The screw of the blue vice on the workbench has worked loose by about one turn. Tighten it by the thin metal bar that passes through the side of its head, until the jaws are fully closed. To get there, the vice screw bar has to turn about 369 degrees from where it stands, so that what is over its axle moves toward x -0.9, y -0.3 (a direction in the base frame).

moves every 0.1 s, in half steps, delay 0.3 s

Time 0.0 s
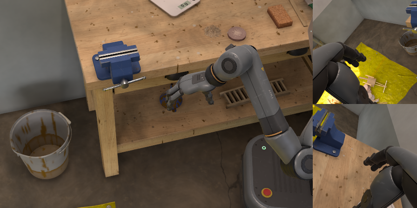C551 R544805631500600500400500508096t517487622i529606624m506607625r482607621e640768683 L536796497500600501600501491096t517513622i529394623m506393625r482393621e612807448

hold
Lt507496501i500497499m500499500
Lt537474501i501488494m500491498r500496499
Lt558444488i503473483m500475493r499487495
Lt551419468i504468476m500467487r497473485
Lt512412454i503476481m500470484r497470480
Lt484435462m500479484
Lt481468482i501495494m500491492r499491492
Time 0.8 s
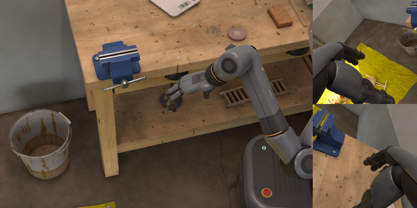C551 R544805631500600500400500508096t517487622i529606624m506607625r482607621e640768683 L536796497499600501600501491090t553490623i530384619m506382623r482388620e612807448

Lt491492497i500496496m500499499r500497497
Lt495504507i499505504m500531518r501511509
Lt489511514i498513511m500584512r505554521
Lt480516516i498519514m500603471r509595497
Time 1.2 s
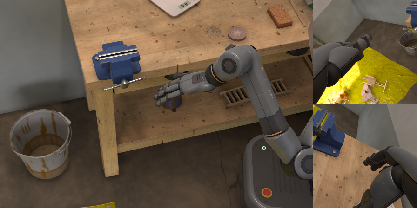C551 R544805631500600500400500508096t517487622i529606624m506607625r482607621e640768683 L536796497499600501600501491028t565401576i533362602m506350604r478359600e612807448

Lt475515511i498520511m500573443r507588455
Lt481509505i499513506m500527450r503550443
Lt490509500i499508503m500503478
Lt495509498m500500493
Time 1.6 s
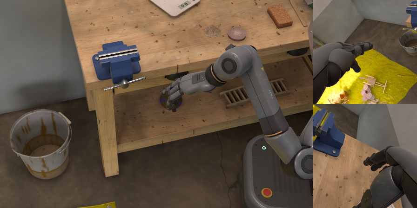C551 R544805631500600500400500508096t517487622i529606624m506607625r482607621e640768683 L536796497500600501600501491000t551412593i531379616m506449602r486436613e612807448

Lr500499494
L495512511504500499500i500501500e505496494
L485534527512498499500t499504500r500499497e510500493
L477556545520498498500e509522506
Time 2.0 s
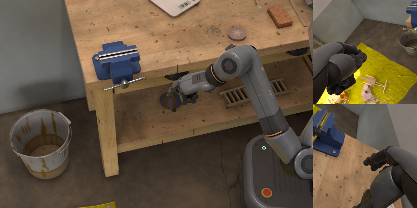C551 R544805631500600500400500508096t517487622i529606624m506607625r482607621e640768683 L536796497499600501600501491000t536416596i530389620m506460565r487464563e612807448

L472570555528498498500e508542519
L470576562532496500500
L469576565532496500500
L470578566533496499500
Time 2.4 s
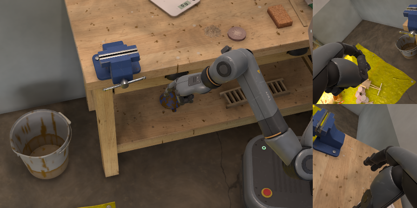C551 R544805631500600500400500508096t517487622i529606624m506607625r482607621e639768683 L532804505501599512600500492000t535422595i530390620m506460565r487463560e613811449

L469576565536496500500
L469574565538496498500
L471570564538496498500
L473566560538496498500
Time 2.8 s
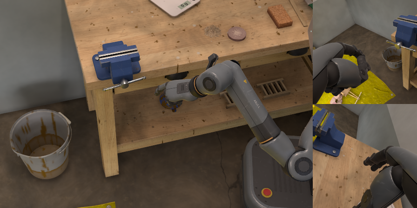C551 R544805631500600500400500508096t517487622i529606624m506607625r482607621e639768683 L526819518501595532600501494000t535423595i530390620m506460565r487463560e615820455

L476560557538496498500
L479554554536494500500
L479548551536494500500
L481544547538496498500
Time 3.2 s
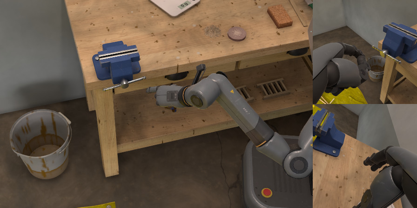C551 R544805631500600500400500508096t517487622i529606624m506607625r482607621e639768683 L520833533502582558600500497000t535423595i530390620m506460565r487463560e618831465

L482540544538496498500
L485534542538494498500
L488528540538494498500
L489522537536496500500
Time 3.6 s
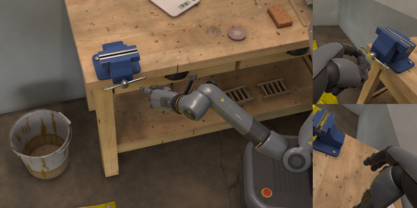C551 R544805631500600500400500508096t517487622i529606624m506607625r482607621e639768683 L515844546501560580600498500000t535423595i530390620m506460565r487463560e621840477

L489518534535496498500
L492512527530496498500
L495508518526496499500
L498504511516498499500
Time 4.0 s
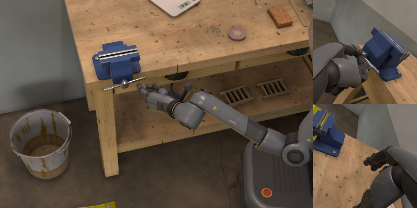C551 R544805631500600500400500508096t517487622i529606624m506607625r482607621e639768683 L512849554499538592600497502000t535423595i530390620m506460565r487463560e623843483

hold
L500498500
hold
hold
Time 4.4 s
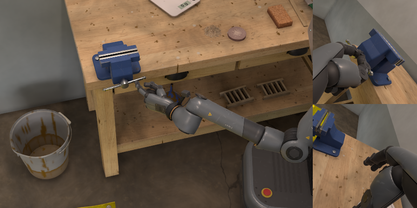C551 R544805631500600500400500508096t517487622i529606624m506607625r482607621e639768683 L511850559498520598600495503000t535423595i530390620m506460565r487463560e623844487

L498492508
L494482523
L494484533
L499500534
L505514525
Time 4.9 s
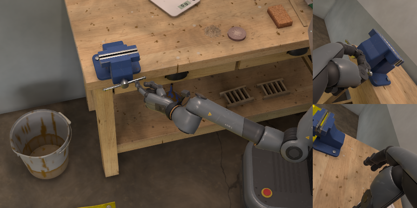C551 R544805631500600500400500508096t517487622i529606624m506607625r482607621e639768683 L510849560498520598600495504000t535423595i530390620m506460565r487463560e622844488

L510524515
L513536508
L511546505
L503556501
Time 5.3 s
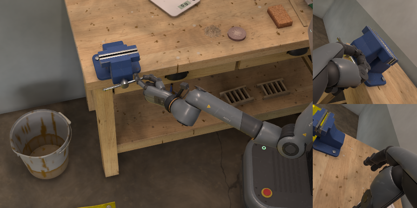C551 R544805631500600500400500508096t517487622i529606624m506607625r482607621e639768683 L510849566498520598600495503000t535423595i530390620m506460565r487463560e622844491

L492578496
L474584491i500502501
L455576485i500501501
L442558482e438468516
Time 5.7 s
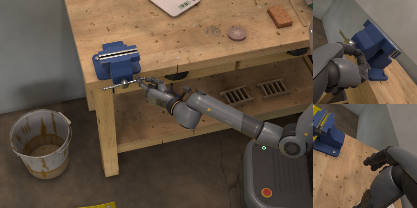C551 R545805631500600500400500508096t517487622i529606624m506607625r482607621e639768683 L512857568497520598600498503000t535423595i530389620m506460565r487463560e622844492

L431538477e424456513
L427512475i501491497e424448516
L425492476i501487495e424444520
L429468481i502483494
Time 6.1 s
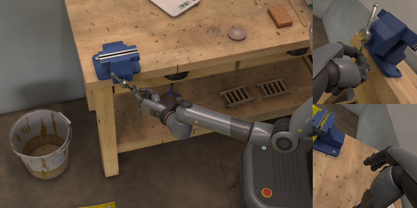C551 R544805631500600500400500508096t517487622i529606624m506607625r482607621e639768683 L503869566498520598600498503000t535423595i529399624m506460565r487463560e610839496

L437446483i502478493
L453428488i502478493
L469414494i503475491
L489408498i502477491
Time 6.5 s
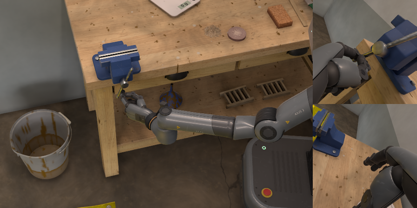C551 R544805631500600500400500508096t517487622i529606624m506607625r482607621e639768683 L492869562498520598600495503000t535423595i528407625m506460565r487463560e600831499

L509408506i502481492e523518467
L529418514i502486494
L548432520
L563450525
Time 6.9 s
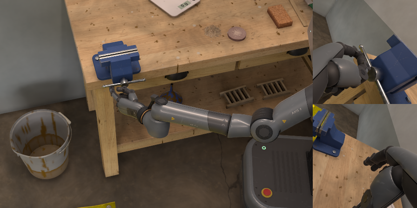C551 R543806631501600500400501508096t517487622i529606624m506607625r482607621e639768683 L487855560498521598600492504000t535423595i530388619m506460565r487463560e600830493

R504498499 L571466526i499506503
L574490527i499511506
L571516526i498516510
L562534523i498520512
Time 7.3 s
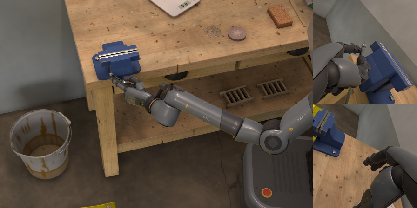C551 R543806631501600500400501508096t517487622i529606624m506607625r482607621e639768683 L496845563497521598600492505000t535423595i532370610m506460565r487463560e609836487

L547542523i498522513
R502502506 L530540526i498520511
R499502506 L512534511
R499500498 L507526500i500502501
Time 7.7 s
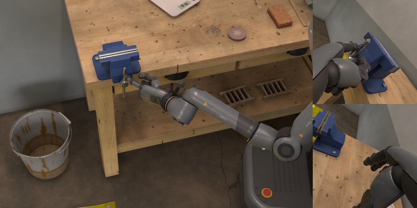C551 R544805631500600500400500508096t517487622i529606624m506607625r482607621e639768683 L507847565495520598600495506000t535423595i532371610m506460565r487463560e618841486

L505520497
R499498496 L502516496
L502512499
L500508500
